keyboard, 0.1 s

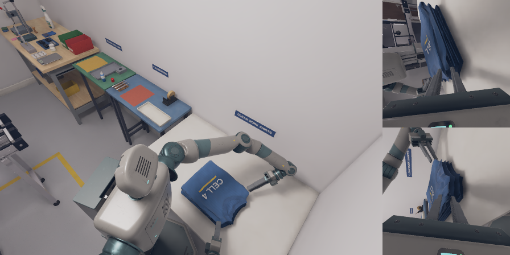R 146 1187 359, 24 39 89, -10 92 -38, 28. L 360 1187 575, -84 48 -27, 45 88 15, 28. Base. Camera 1276, 0 74 67, 100 0 0

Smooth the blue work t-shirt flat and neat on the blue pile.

R> a1 s4 L> d4 w1 l1
